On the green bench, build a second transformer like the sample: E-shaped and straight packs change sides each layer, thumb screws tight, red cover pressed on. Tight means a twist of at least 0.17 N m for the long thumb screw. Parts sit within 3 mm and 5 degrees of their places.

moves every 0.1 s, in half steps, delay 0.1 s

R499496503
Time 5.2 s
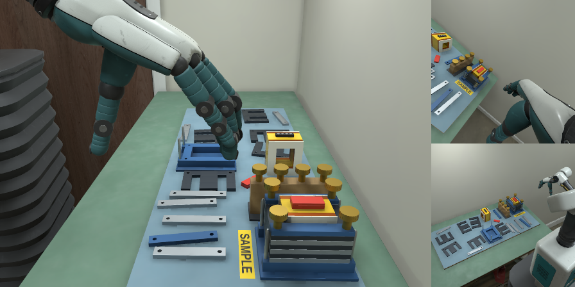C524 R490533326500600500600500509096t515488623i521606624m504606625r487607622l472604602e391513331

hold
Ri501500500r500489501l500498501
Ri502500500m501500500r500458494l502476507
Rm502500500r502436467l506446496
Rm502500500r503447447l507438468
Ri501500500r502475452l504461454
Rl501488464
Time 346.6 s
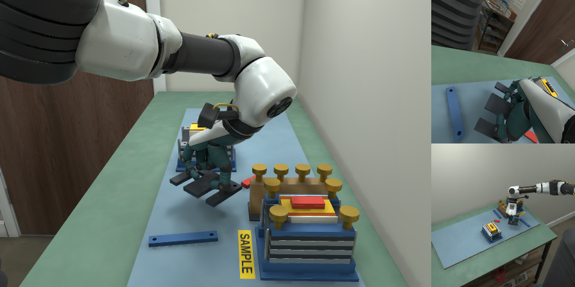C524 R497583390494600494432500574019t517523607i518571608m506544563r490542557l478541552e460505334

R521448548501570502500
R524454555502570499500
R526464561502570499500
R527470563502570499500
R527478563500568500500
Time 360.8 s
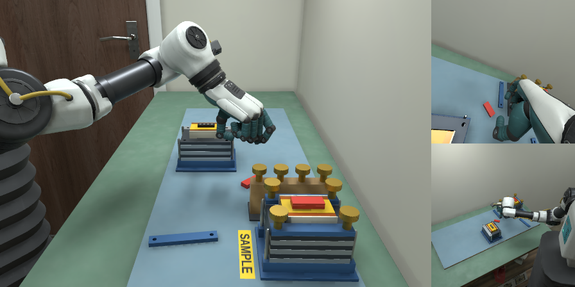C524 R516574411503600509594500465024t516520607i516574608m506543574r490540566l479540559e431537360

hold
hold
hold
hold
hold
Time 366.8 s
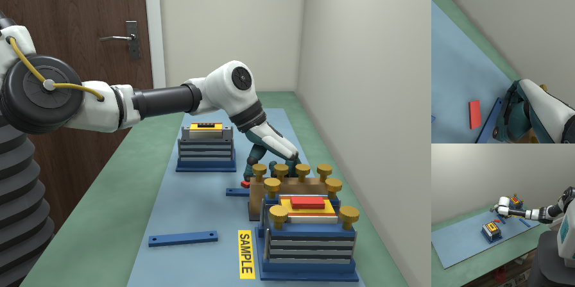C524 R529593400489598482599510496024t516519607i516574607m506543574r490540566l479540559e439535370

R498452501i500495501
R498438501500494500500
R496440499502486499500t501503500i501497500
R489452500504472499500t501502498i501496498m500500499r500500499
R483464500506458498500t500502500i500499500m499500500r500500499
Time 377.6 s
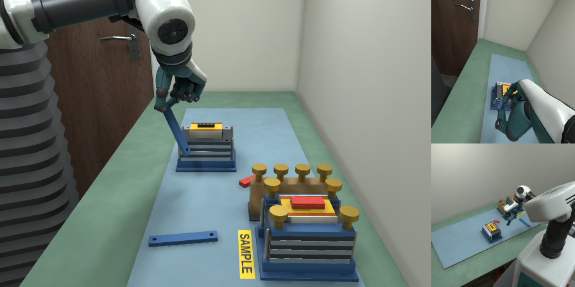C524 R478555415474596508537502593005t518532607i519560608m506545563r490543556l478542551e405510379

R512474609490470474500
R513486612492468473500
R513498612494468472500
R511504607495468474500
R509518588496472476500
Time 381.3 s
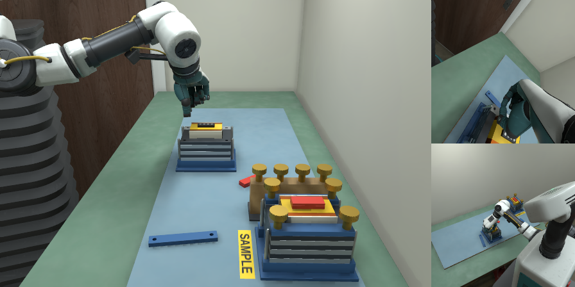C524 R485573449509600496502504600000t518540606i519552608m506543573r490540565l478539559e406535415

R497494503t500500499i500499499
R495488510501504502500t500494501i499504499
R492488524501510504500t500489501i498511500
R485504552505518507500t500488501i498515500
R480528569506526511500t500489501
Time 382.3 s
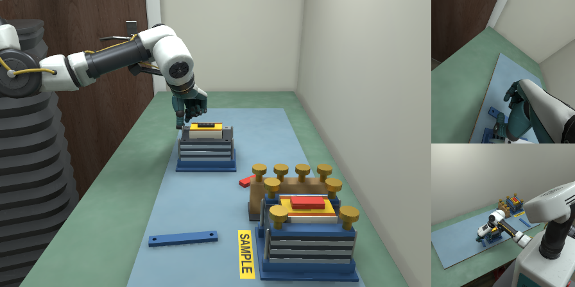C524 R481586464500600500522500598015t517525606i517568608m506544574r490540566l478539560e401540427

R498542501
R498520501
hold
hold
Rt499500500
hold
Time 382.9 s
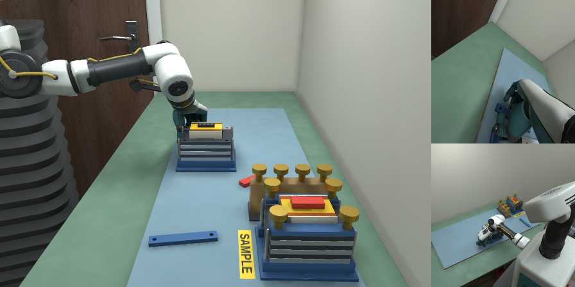C524 R481594464500600500522500598015t517526606i517568608m506544574r490540566l478539560e400541429

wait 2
R499504503
R501510504
R501514504
R501514504500502500500
R501510508500506500500
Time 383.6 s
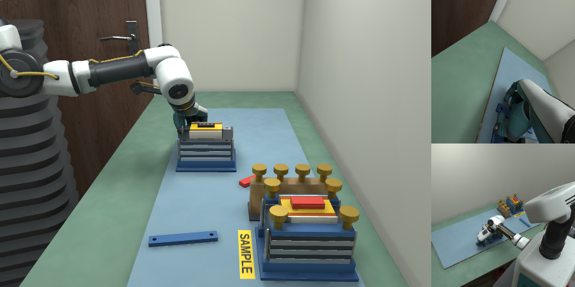C524 R481596464500600500522500598014t517526606i517568608m506544574r490540566l478539560e401540430

R502502512500510500500t499499501
R502498516500512500500
R500496517500512500500t501500500
R498498513t501500500
R498496507500504500500
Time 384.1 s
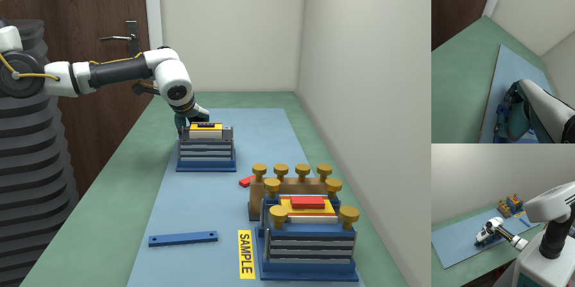C524 R482597467500600500530500595015t517525607i517568608m506544574r490540566l478539560e400541432

R499492496500506500500
R497488492500508500500
hold
hold
hold
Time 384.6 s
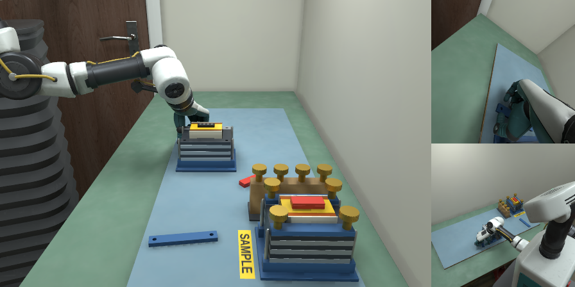C524 R482596466500600500534500594015t517525607i517568608m506544574r490540566l478539560e398542432

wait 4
R497500499499498498500
R497508497499494498500
R495510498500492500500
R498506501500494500500
R499502503
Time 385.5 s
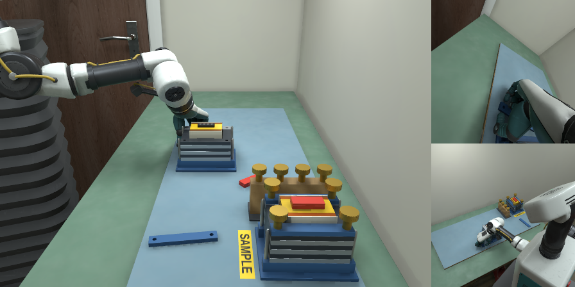C524 R481598466500600500531500595015t517525607i517568608m506544574r490540566l478539560e398542432

hold
Rt500505500i501495500
R498498501
Ri501495500
Rt500502500i500495500
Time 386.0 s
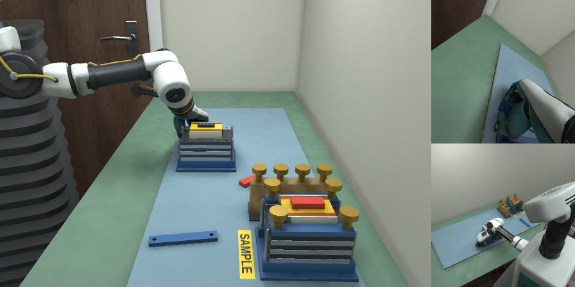C524 R481599466500600500530500595009t517529607i518564608m506543574r490540566l478539560e399541432

Rt500502500i500495500
Rt500498500i500495500
Rt500505497i501494497m500500499r500500499l500500499
R498500501t502513493i503488492m500500497r500500497l501500497
Rt503520489i504483488
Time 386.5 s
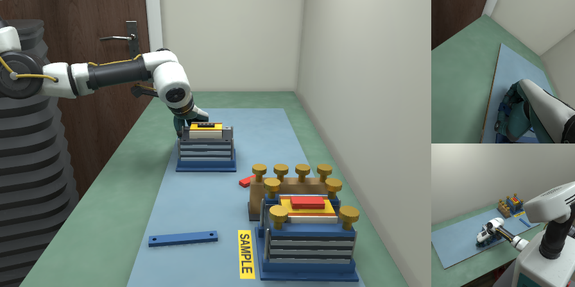C524 R481599466500600500530500595007t517530606i518560608m506543574r490540566l478539559e399541432

R498500501t502519490m500500497r500500497
Rt502521489i503480488m500500497r500500497l501501497
Rm500500497
Rm500500497r500500497
Rm500500497r500501497l500500498
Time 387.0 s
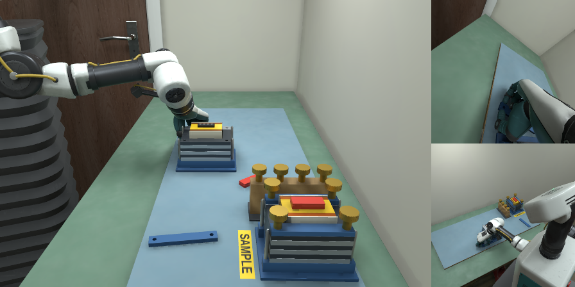C524 R481599466500600500530500595006t518531607i519560608m506544569r490540561l479540555e399541432

hold
Rm500500497r500501497l500500498
hold
hold
R498478501i504480487m500501498r500501499l500501499
R498458501
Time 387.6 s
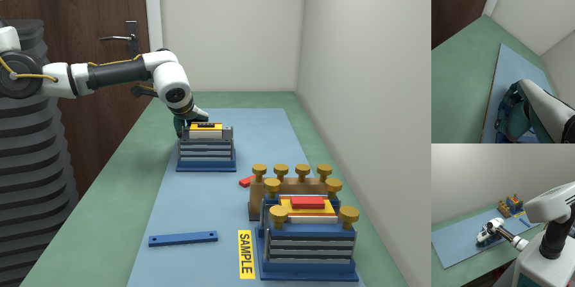C524 R481598466500600500530500595005t518531607i519560608m506544564r490541557l479540552e399541432

R499428503
R498412501500498500500r499501499l500501499
R499400498497488497500
R500400494496478495500
R503400484495470493500
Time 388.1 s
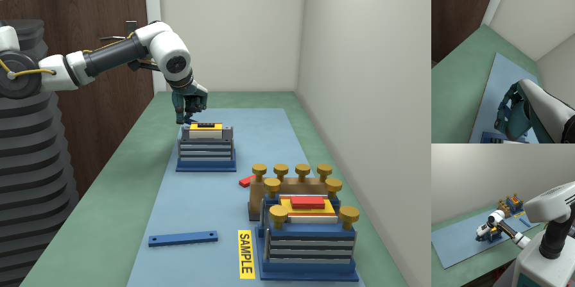C524 R481580465501600499525501597006t519531607i518560608m506545563r490542556l478542551e399541429

R507404472495468493500
R510420458494470494500
R512440451495474493500
R510464456498480494500
R505480468499486496500
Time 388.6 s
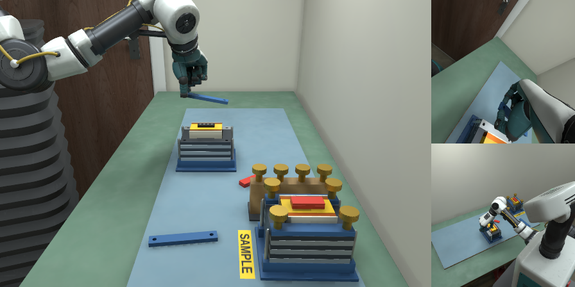C524 R484562456508600496502504600006t519531607i518560608m506545563r490542556l478542551e408535421

R503492484
R501494496
hold
hold
hold
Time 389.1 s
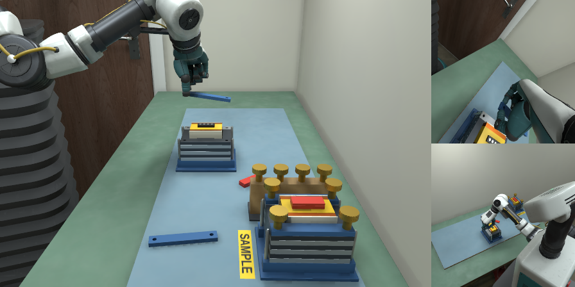C524 R485561453509600496498504600006t519531607i518560608m506545563r490542556l478542551e410533417

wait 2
R497504497499498498500t500520488r500501500
R497512491
R496518489500498500500
R496516489500498500500
R497522492
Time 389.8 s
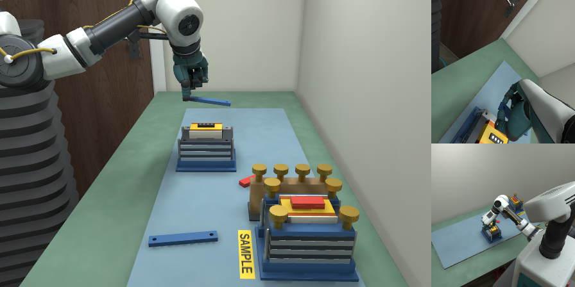C524 R485564451509600496496504600006t518531607i518560608m506545563r490543556l478542551e409533416

R497526497499498498500
R498530501
R498530501499498498500
R498530501500498500500
R496528499
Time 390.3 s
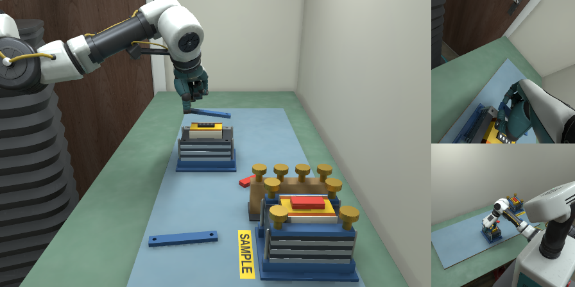C524 R485571450509599496495504600006t518531607i518560609m506545563r490543556l478542551e408534416

R497522499499504498500
R497516499501510497500
R497512499501514497500
R497510497502516499500
hold
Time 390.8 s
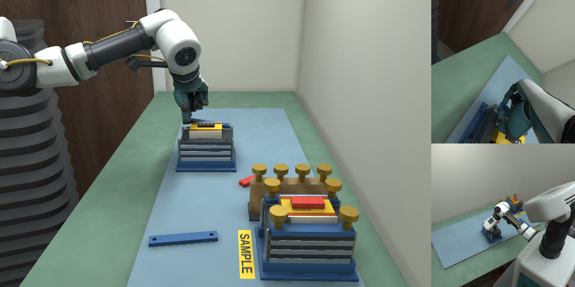C524 R484577450509599496501504600006t518531607i518560609m506545563r490543556l478542551e405535416

hold
Rt501520488i504479485
hold
hold
R499500503500504500500
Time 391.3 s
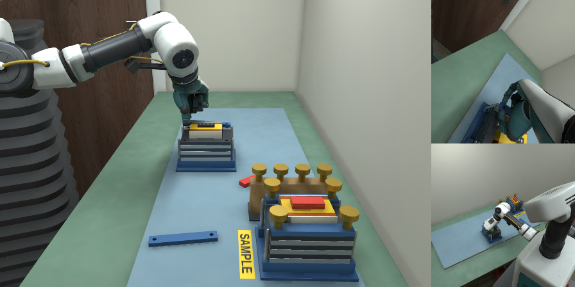C524 R484578449509600496504503600006t516532607i519560609m506545563r490543556l478542551e404536416

R498502501500510500500
R498506501502516499500
R497506499502516499500
R498506501502512499500
R496504501500508500500
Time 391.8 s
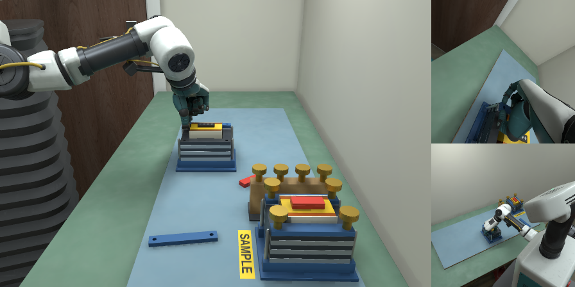C524 R484579449509600496514502599005t516532607i520560609m506545563r490543556l478542551e402537415

R496504501
R498504501
R498504501
R498496501t504519488i503480486
hold
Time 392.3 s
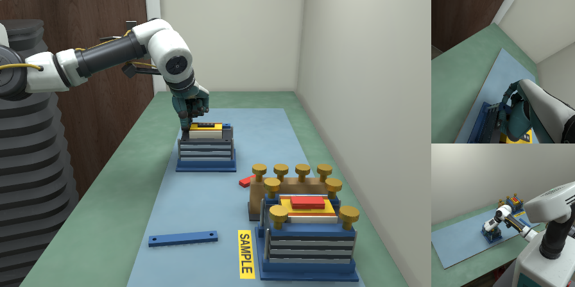C524 R484580449509600496516502599005t515532607i520560608m506545563r490543556l478542551e401537415

hold
hold
hold
hold
Rt504515493i503484490
Rt501505498i501494497
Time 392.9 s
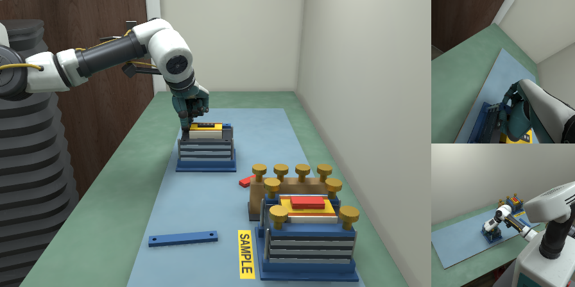C524 R484580449509600496516502599005t515532607i518560609m506545563r490543556l478542551e401537415

Rt500499500i500501500
Rt499496501i499503500
Rt499494501i499505500
hold
R499498503t501499499i500504500m500500502r500499501l500499501
Ri500502499m500499506r500500503
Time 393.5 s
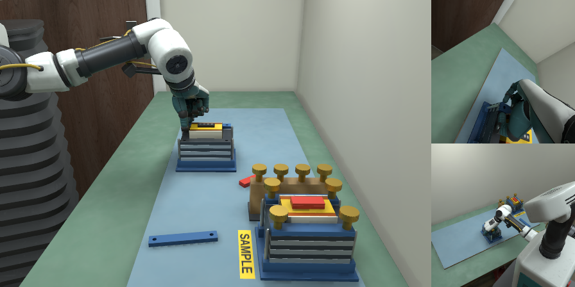C524 R484580449509600496516502599013t514526608i518565609m506545563r490543556l478542551e401537415

R499494503t503502499i500500499r500498506l501498505
R499482503t502501499m500500506r500499504l501499503
R498472501m500500506r500498506l501499506
R498476501r500499505
Rr500499503l500499504
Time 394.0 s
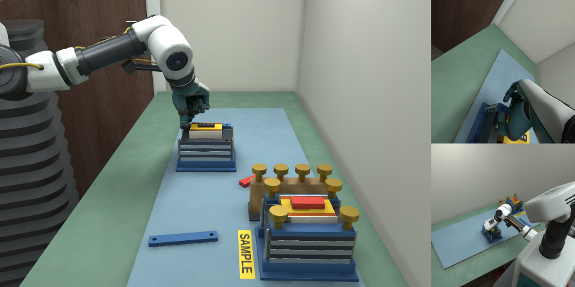C524 R484578449509600496516502599012t517528607i518566608m506544571r490541562l479540555e402537414

Rr500500502l500500502
Rm500500501
hold
hold
R498478501500502500500t500498500i499502500
R499460498500506500500
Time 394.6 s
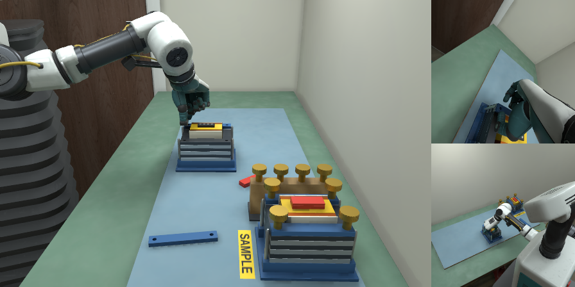C524 R484577449509600496516502599012t517528606i518566608m506544574r490540566l478539559e402537414

R502452487500520500500t500498500
R503458473500536500500i500501500
R506470453501552502500
R509480437501562502500
R511490426501568502500
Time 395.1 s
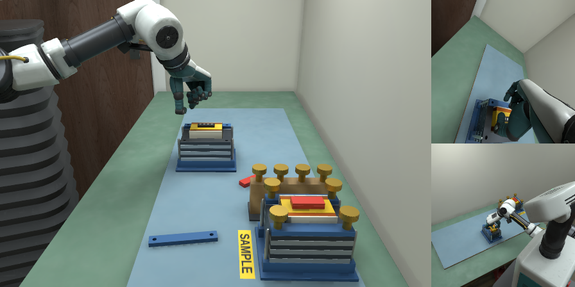C524 R486568442507600494542502590015t517526606i517568608m506544574r490540566l478539559e400535406

R513494425502570499500
R515496424502570499500
R515496424502570499500
R514498422503570501500
R513498425503570501500
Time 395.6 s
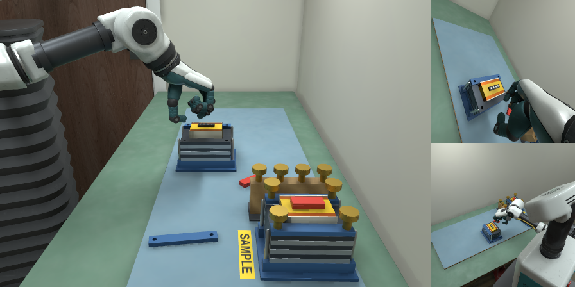C524 R489567423502600494586501551015t517526606i517568608m506544574r490540566l478539559e392530393

R514498422500572500500
R513498423500570500500
R513498425500570500500
R514500422502570499500
R515500424501572497500
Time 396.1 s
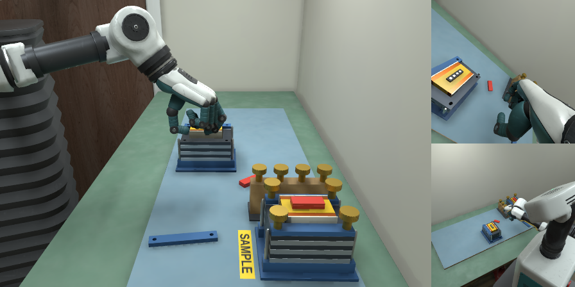C524 R492567404498600496600501494015t517526606i517568608m506544574r490540566l478539559e391528389

R513504425500570500500
R513510425500570500500
R513514425499570498500
R512520428499572498500
R511528430501572497500
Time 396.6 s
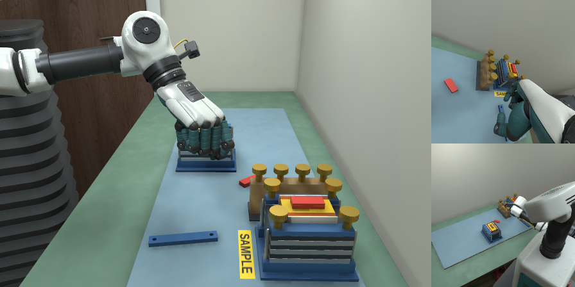C524 R496570384498600498579501439015t517526606i517568608m506544574r490540566l478539559e396528392

R509538437499570498500
R508548446499570498500
R508554457499566498500
R505556468499560498500
R502554482500548500500
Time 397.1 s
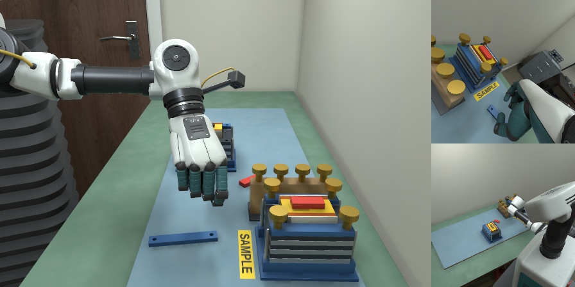C524 R499581370499600500532500405015t517526606i517568608m506544574r490540566l478539559e408529403

R499550492500534500500
R497546499500518500500
R496544501
R496526501
hold
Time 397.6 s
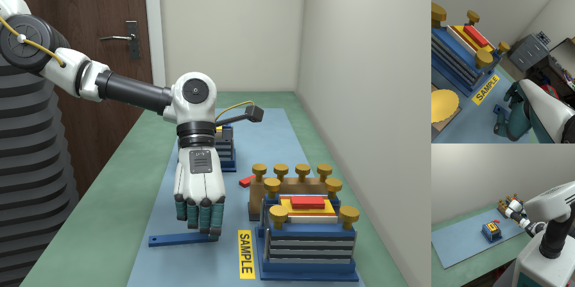C524 R499594367499600501512501401015t517526606i517568608m506544574r490540566l478539559e420525413

hold
hold
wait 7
R497502503
R495518504497500499500
R495524504
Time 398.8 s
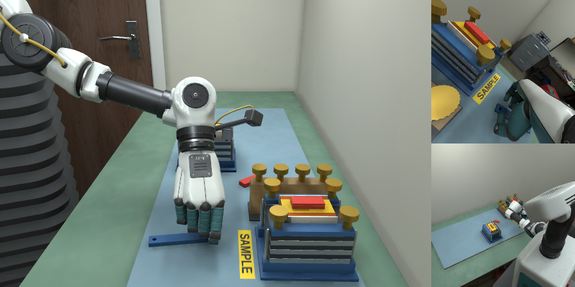C524 R499595368499600500512500401015t517526606i517568608m506544574r490540566l478539559e420524414

hold
R496502501
R496500501
Rt501505500i501495500
hold
